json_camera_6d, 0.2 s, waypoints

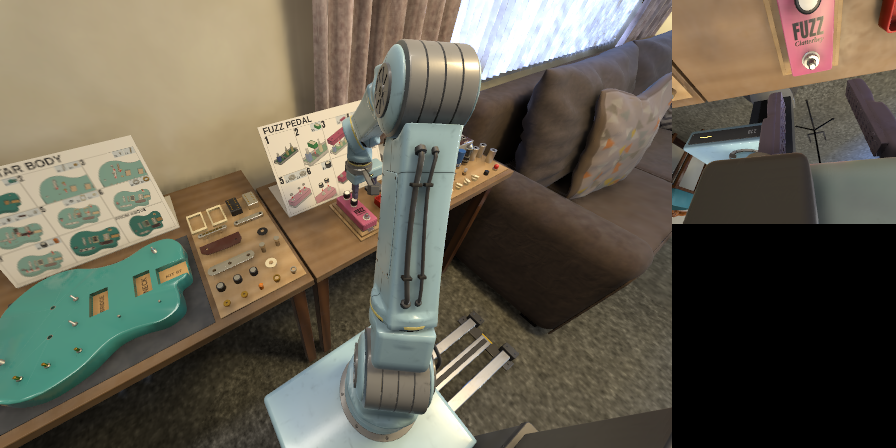R 60 -87 763, 0 69 73, 84 -39 37, 51. Camera 1449, 0 -68 -73
{"arm": {"position": [0.060, -0.087, 0.763], "rotation": [-0.541, -0.613, 0.575, 0.841, -0.392, 0.372], "gripper": 0.051}}

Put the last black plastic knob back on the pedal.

{"arm": {"position": [0.064, -0.083, 0.743], "rotation": [-0.541, -0.611, 0.578, 0.841, -0.391, 0.374], "gripper": 0.072}}
